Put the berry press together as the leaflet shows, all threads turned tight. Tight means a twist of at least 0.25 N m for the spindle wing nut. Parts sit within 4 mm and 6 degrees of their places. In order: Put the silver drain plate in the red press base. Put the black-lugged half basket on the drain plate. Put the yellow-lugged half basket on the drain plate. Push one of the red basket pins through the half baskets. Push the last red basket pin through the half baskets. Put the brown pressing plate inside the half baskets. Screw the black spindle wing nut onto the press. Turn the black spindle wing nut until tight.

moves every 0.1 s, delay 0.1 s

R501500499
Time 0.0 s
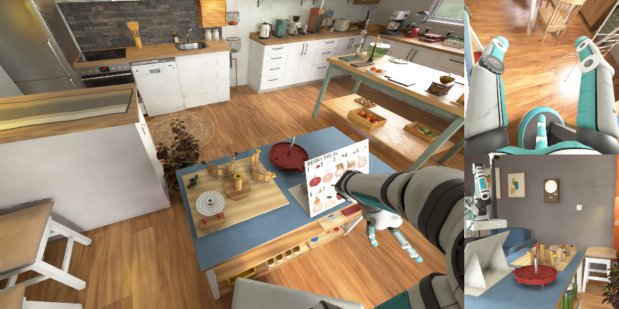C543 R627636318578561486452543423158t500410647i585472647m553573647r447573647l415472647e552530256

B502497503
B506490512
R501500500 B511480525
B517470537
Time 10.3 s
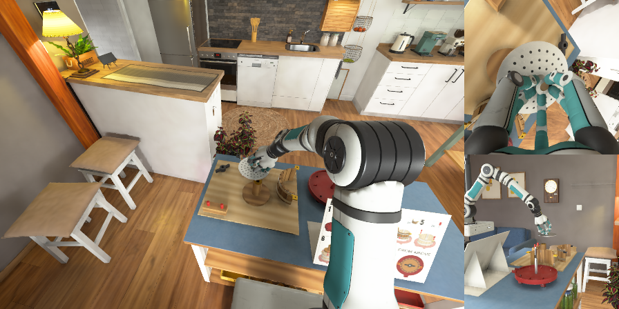C543 R530660406466587535548485586024t500481647i520494647m513516648r488516647l483495646e550546302

R553481500501516499500
R553484500501516499500
R553485499500515500500
R554487498500515500500
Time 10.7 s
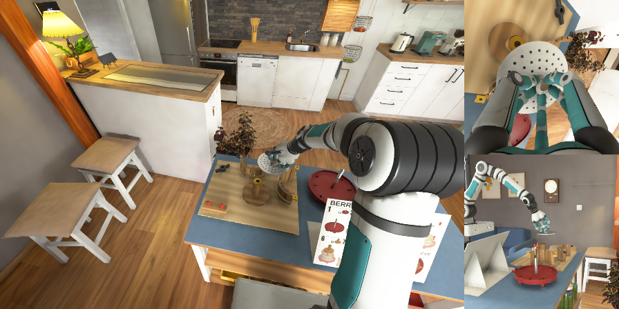C543 R553652407475587542567484573024t500481647i520494647m513516648r488516647l483495646e556542296

R554489498500515499500
R554492498500513499500
R555494498500512500500
R555496498500512500500
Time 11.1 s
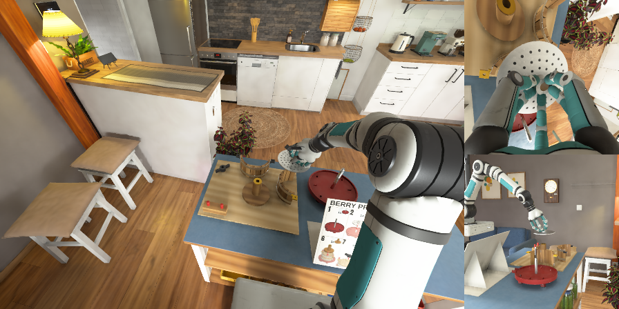C543 R576649406484588546580484558024t500481647i520494647m513516648r488516647l483495646e561541294

R555498497501511499500t501513493m482486487r515486489l514502493
R555500496501510499500
R555503496500508499500
R555505497500505499500
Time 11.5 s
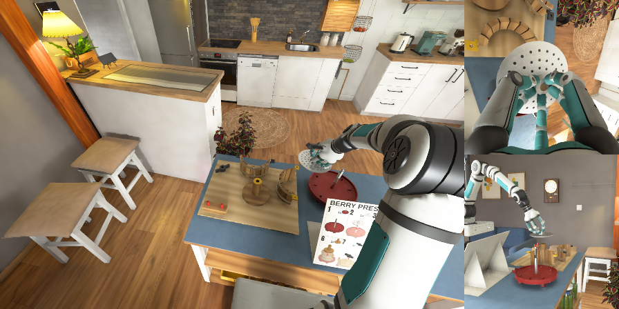C543 R600649406492587548588484544024t500481647i520494647m512516648r488516647l483494646e568543294

R554507496
R551509496
R547511496
R539511497
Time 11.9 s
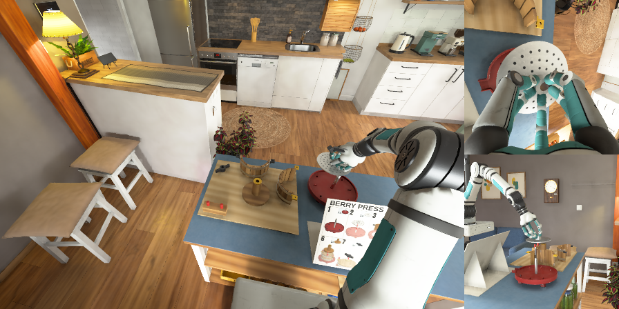C543 R623653405494587548589483542024t500481647i520494647m512516648r488516647l483494646e578548298

R530509497
R520507498
R512505498
R505502499
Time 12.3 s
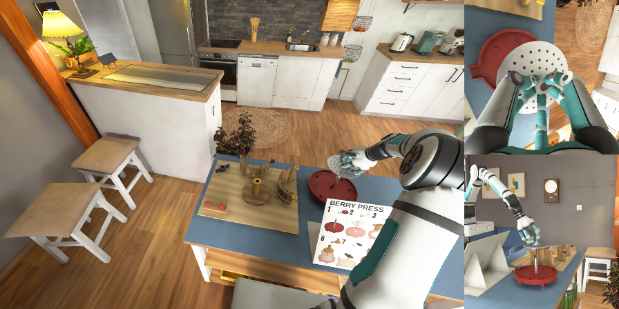C543 R635658404494587548589483542024t500481647i520494647m512516648r488516647l483494646e585554301

Rt501513493i480504488m481486486
hold
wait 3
R499498499
R498498499
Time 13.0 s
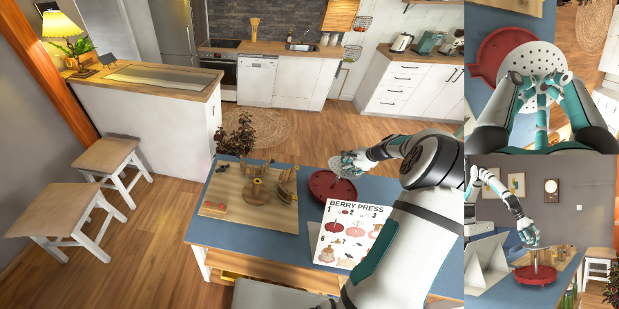C543 R636658404494587548589483542024t500481647i520494647m511517648r488516647l483494646e586555301

Rt501513494m483484486r516487489l513502493
hold
hold
R500500499
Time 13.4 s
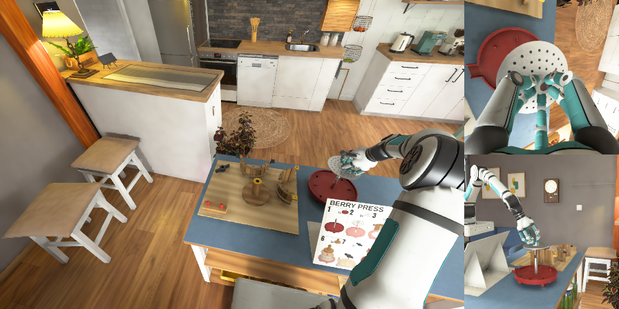C543 R635658404494587548589483542024t500481647i520494647m512517648r488516647l483494646e586555301

R499502498499500499500
R499506498499501498500
R499509499
R499513499500500500500
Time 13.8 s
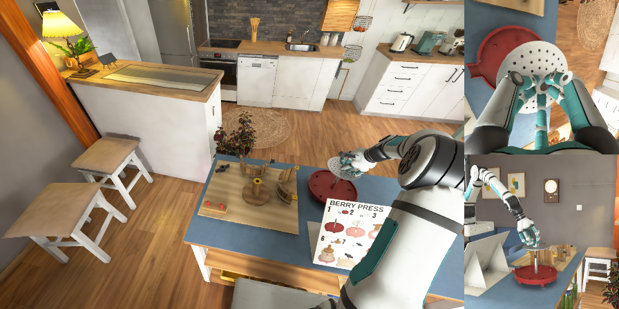C543 R635660404496588547589482541024t500481647i520494647m512517648r488516647l483494646e586555302

R500517499
R500526498
R499534498
R500540499
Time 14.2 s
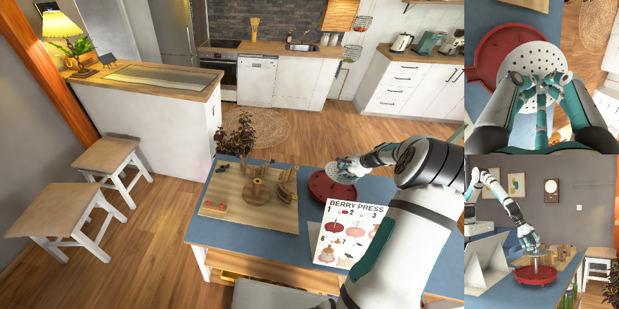C543 R635670404496588547589482541024t500481647i520494647m512517648r488516647l483494646e588558304

R500542499
R499542499t501513493m484483486l512503494
R499540499
R499531499
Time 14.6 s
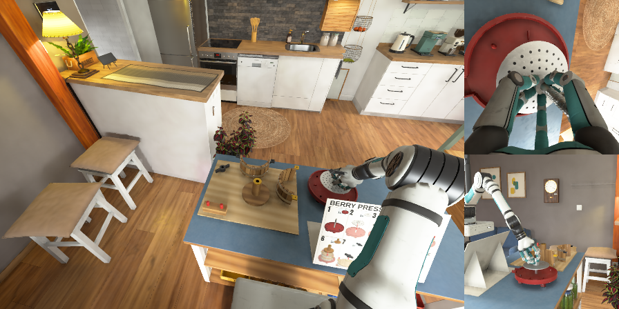C543 R635689404496588547589482541024t500481647i520494647m512517648r488516647l483494646e592567310

R500522498
R500514498
R499510499
R499505499
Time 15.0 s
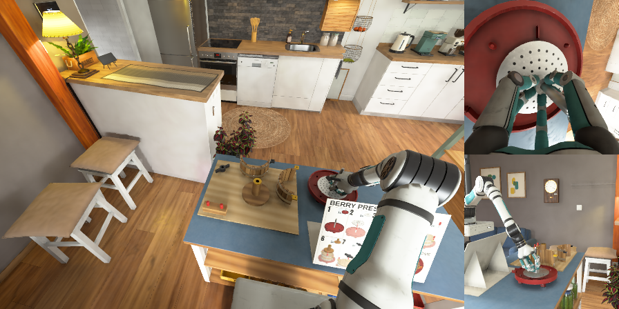C543 R635699404496588547589482541024t500481647i520494647m512517648r489516647l483495646e594574313

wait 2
Rt501510495i484503492m487487490r511489492l509502496
Rt500503499i494501498m496495497r504496498l503501499
R499499499t500499500i501500500m500501500r500501500l499500500
R500498499m500501500
R500492496t500499500i501499500m500501500r500501500l499499500
R500485492i501499500m501501500l499499500
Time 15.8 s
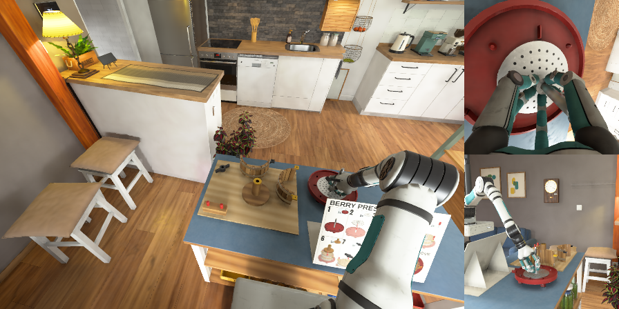C543 R635700404496588547589482541027t500479647i521494647m513518648r488518648l482495646e595574314

R500478488t500497500i503499500m502502500r498502500l497499500
R501474485t500494499i506498499m505505499r496505499l493498500
R501469483t500491499i509497499m506506497r494507499l490497500
R501465481500499500500t500490500i510497500m508509498r493508500l488496501
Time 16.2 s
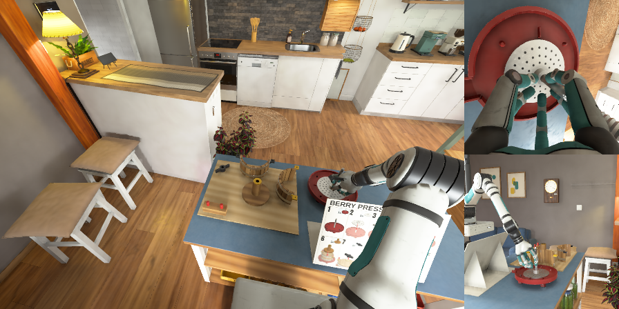C543 R635692399496588547589482541033t500476647i524492647m514522648r486519647l479493646e593567309

R497460477499496499500t500489500i511496500m506508499r493509500l488496501
R490460475498491497500t500491500i508497500m505506501r494508500l490497501
R474469481497484495500i504498500m502503501l494498500
R458480490496478494500
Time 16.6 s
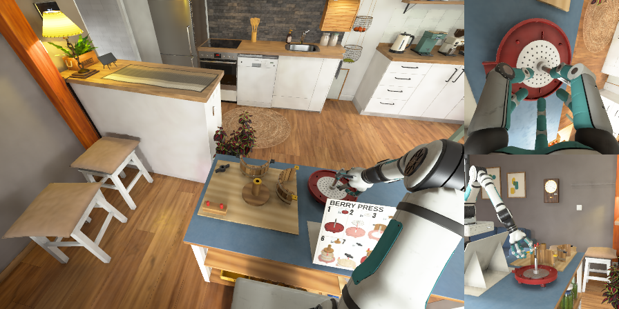C543 R634675390495588546586480547057t500463647i536488646m522530646r479529647l466489647e588555300

R450490500496473493500r500501500
R448496508496469492500
R448500514497466492500
R450501517498464493500
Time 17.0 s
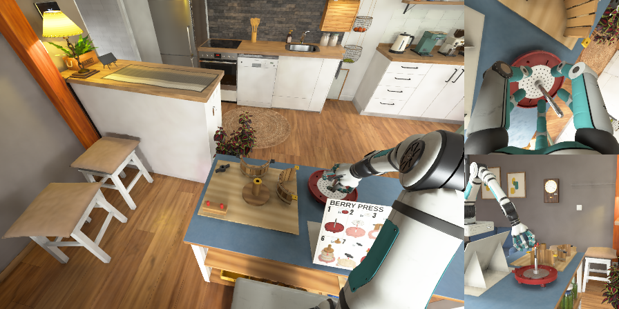C543 R614670390488592538559475577062t500461647i537488646m523531647r477532647l463488646e579549298

R453502519498463495500
R454503520499463496500
R456504521500463497500
R457503522502463498500
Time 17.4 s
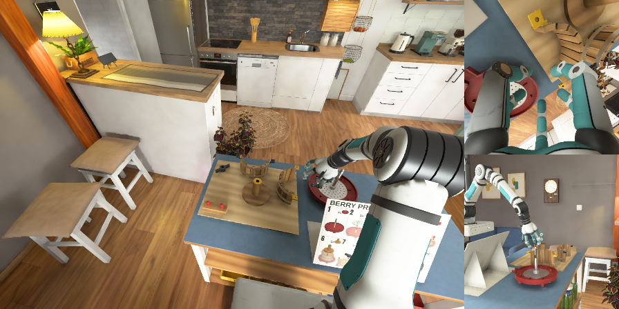C543 R593672397479594526508475596062t500461647i537488646m523531647r477532647l463488646e573552305

R458503523503462499500
R457504524503462500500
R457505525504463501500
R456505526505464502500
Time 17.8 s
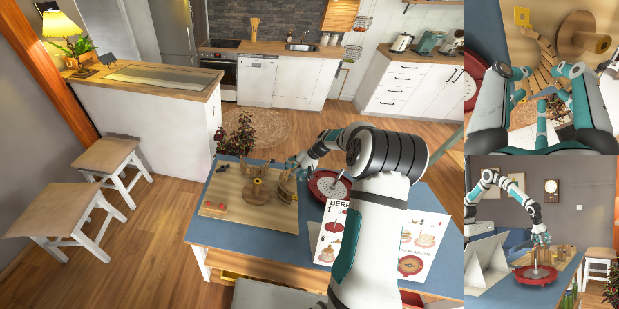C543 R574673407470594514454472584062t500461647i537488646m523531647r477532647l463488646e569560316

R456506527506466503500
R456507527506468504500
R458507526506472505500
R462507524505477505500
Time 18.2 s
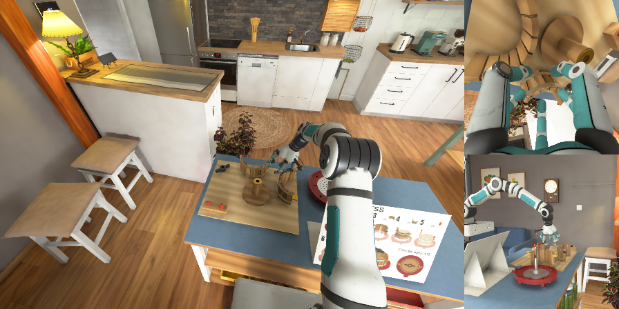C543 R554677419462592503419465548062t500461647i537488646m523531647r477532647l463488646e563573327

R469507519504484503500
R475506514504489502500
R482504509503493502500
R489503505502496502500
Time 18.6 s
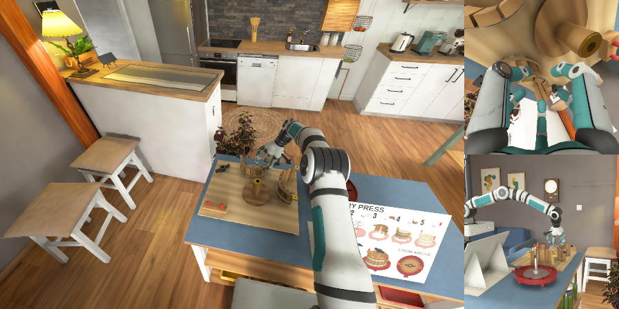C544 R540680428458590497411459522062t500461647i537488646m523531647r477532647l463488646e558587334

R496502501
hold
R501499499500500500500
R501498499
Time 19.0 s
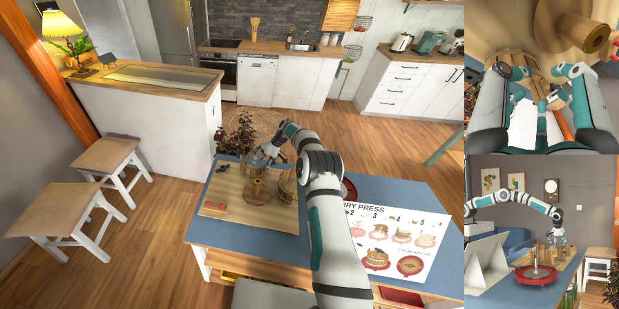C543 R537681429456590497411457518062t500461647i537488646m523531647r477532647l463488646e557590335

hold
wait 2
R502499498
hold
hold
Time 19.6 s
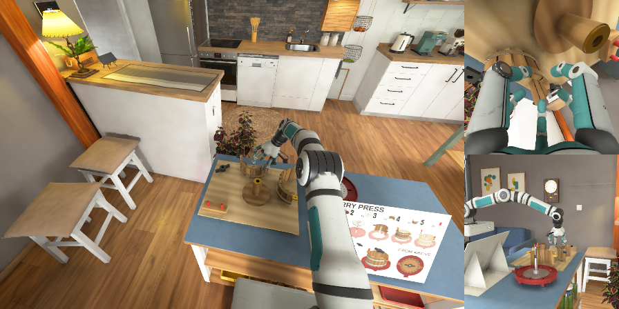C543 R537681429456590496411458518062t500461647i537488646m523531647r477532647l463488646e557590335

hold
R501508499t500503500i497501500m498497500r502497500l503501500
R501518499t500507500i494502500m496494500r504494500l506502500
R501526499t500510500i491503500m494491500r506492500l509503500
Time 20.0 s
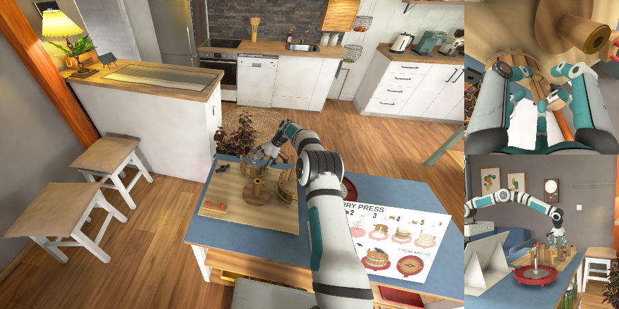C543 R537682429456590497411458518061t500462647i536488646m522531647r478531647l463488646e557591336

R500528499t500511500i490504500m493490500r506491500l511503500
R500525498t500511500i489504500m493490500r507490500l511503500
R500517499t500499500i489504500m493490500r507490500l512504500
R501508499i488504500m493490500r507490500l512504500
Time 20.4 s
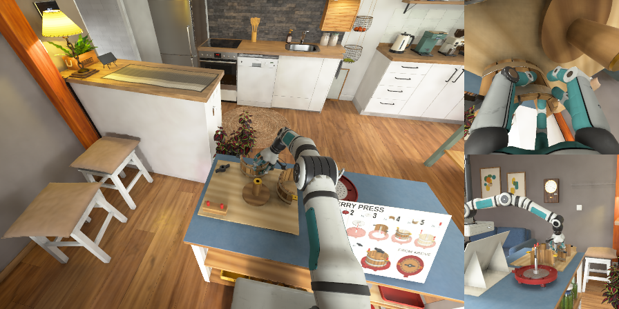C543 R537694429456590496411458518036t500474647i526492647m515521647r484522647l474492647e557598337

Rt500502499i496501499m498498498r501498498l504502499
Rt500514496i491503493m492491492r507491493l510503493
Rt500522490i481506485m484482483r514482484l521506484
R501498499t500525486i474508479m479476476r519475477l529508477
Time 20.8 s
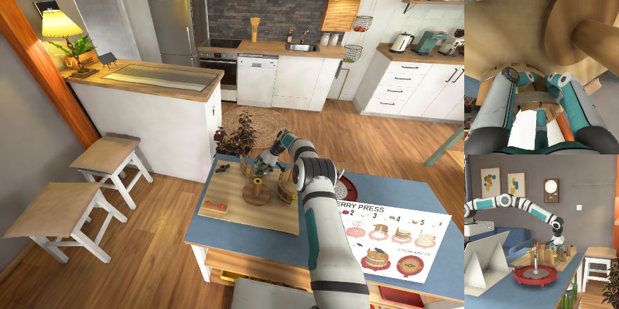C543 R537697429456590496411458518024t500477646i515495645m513513646r488515646l482495646e557600338

Rt500521487i482507485m481481480
Ri486507489m483484483r519479480l527503481
hold
hold
R501497499
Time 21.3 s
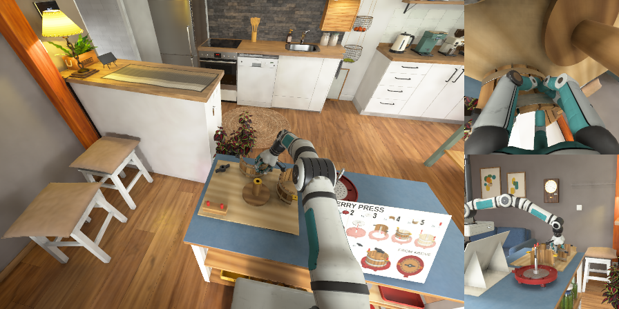C544 R537697429457590496411458518013t500484643i505495638m509505641r487511644l483499644e557600338

R501491499
R501485499
R501480499
R501479498
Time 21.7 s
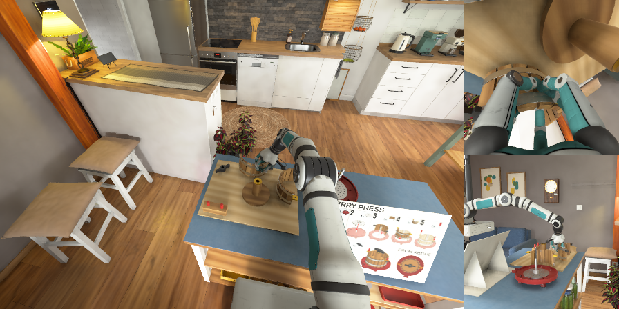C544 R537693429457590496411458518012t500485643i505495638m509504641r487510644l483500643e557598337

R501480499
R501485499
R501491499
R501495498
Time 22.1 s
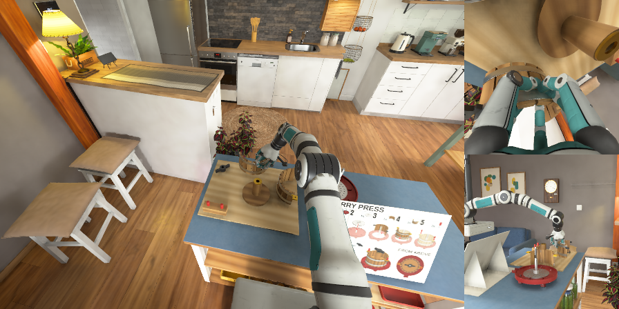C544 R537686429457590496411458518012t500485643i505495638m509504641r487510644l483500643e557594336

hold
hold
R507495504501504501500
R514491510501509501500
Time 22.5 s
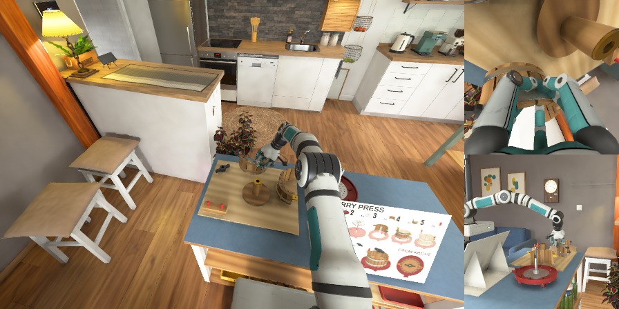C544 R537686429456590496411458519012t500485643i505495638m509504641r487510644l483500643e557593336

R524489517501516501500
R531490522500523500500
R538491524500531500500
R540491524501537500500
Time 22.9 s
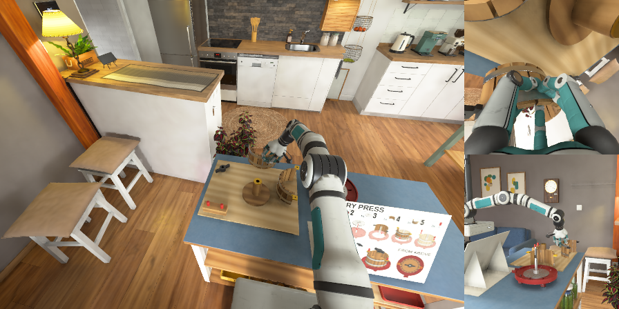C544 R548683438457590509420458543012t500485643i505495638m509504641r487510644l483500643e561595336

R540490521501539500500
R538492517501539500500
R537493514501539499500
R535494512501539499500
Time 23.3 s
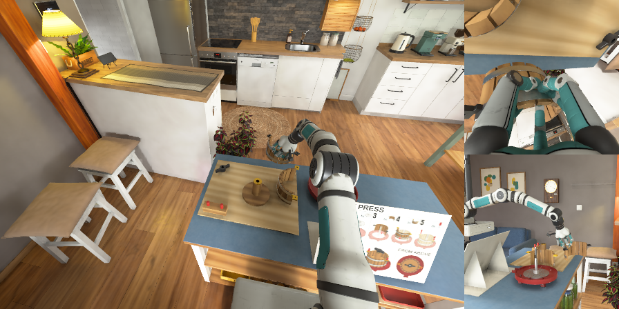C544 R565680448469590531457458580012t500485643i505495638m509504641r487510644l483500643e566591334

R535494509501539499500
R535495506501539499500
R533494504501538500500
R532495502500536500500
